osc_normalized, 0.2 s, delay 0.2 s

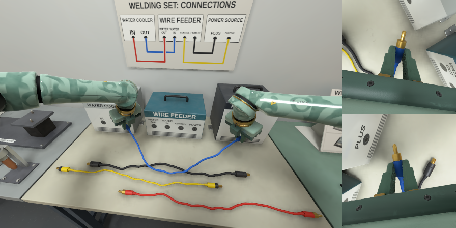R 539 -280 140, 21 -31 -93, -86 -51 -2, 14. L 609 199 141, 29 25 -92, 65 -76 0, 14. Base. Camera 171 0 526, 81 0 -59, 0 -100 0

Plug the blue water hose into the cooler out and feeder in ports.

[0.067, 0.290, 0.017, 0.004, -0.007, 0.215, 1.00, 0.009, 0.073, 0.015, 0.008, -0.001, -0.184, 1.00, 0.000, 0.000, 0.000]
